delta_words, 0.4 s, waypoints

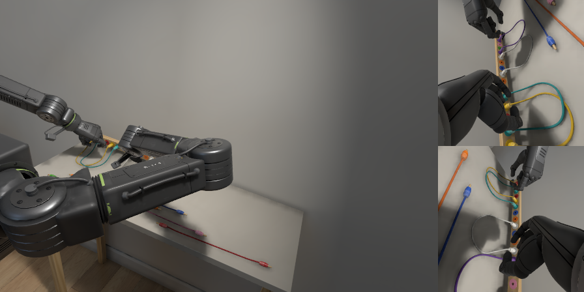R -187 571 795, 32 90 29, -62 -3 78, 10, tips 14 23 90, 14 56 91, 5 37 62, -9 34 56, -18 33 50. L -370 585 885, 0 90 43, -100 1 -2, 10, tips 14 -23 90, 14 -56 92, 5 -36 62, -8 -34 55, -18 -33 50. Base. Camera 647, 8 50 86, 99 -16 0

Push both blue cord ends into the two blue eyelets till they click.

R right 83 down 3 near 64 tipnear 2 cw 26 tipleft 2t500500500i500500500m500500501r500500500l500500499 L right 24 up 5 near 48 tipnear 3 ccw 31 tipright 1 close 1t500500500i500500500m500500500r500500499l500500500 B500500500
